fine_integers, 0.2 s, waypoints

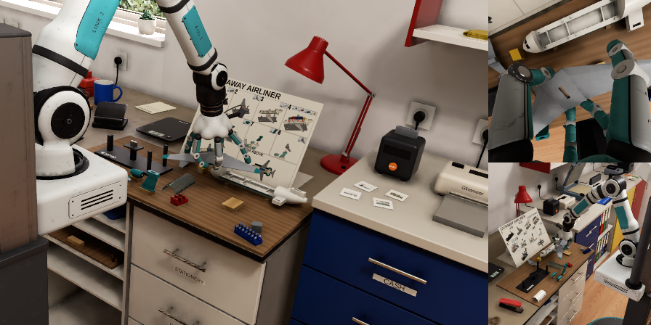R 560 -7 123, 20 -1 -98, -91 -36 -19, 55, tips 0 -51 146, 89 -29 145, 14 24 144, -14 24 144, -89 -29 145. Base. Camera -449 -786 661, 77 51 -39, 60 -79 13
55966,-709,12283,-24907,17074,-2636,5468,0,-5082,14607,8929,-2913,14479,1393,2376,14364,-1408,2380,14365,-8928,-2915,14478,0,0,0

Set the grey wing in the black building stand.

55873,3532,12567,-25852,14158,-3858,3985,0,379,11516,8969,-2931,14481,1686,-1044,12673,-1689,-941,12765,-8969,-2932,14481,4,-11,1
